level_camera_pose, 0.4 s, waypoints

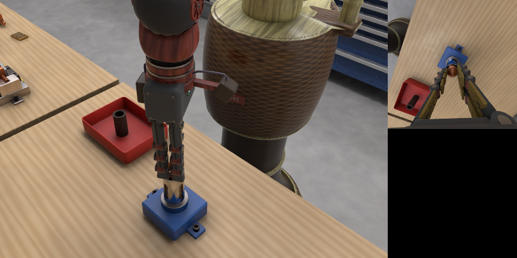R -29 447 429, 0 100 0, -23 0 -97, 26. Camera 591, 1 66 75, 100 -1 0
R493612357500600500477500403026

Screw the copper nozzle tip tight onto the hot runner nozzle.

R492612358500600500410500456016
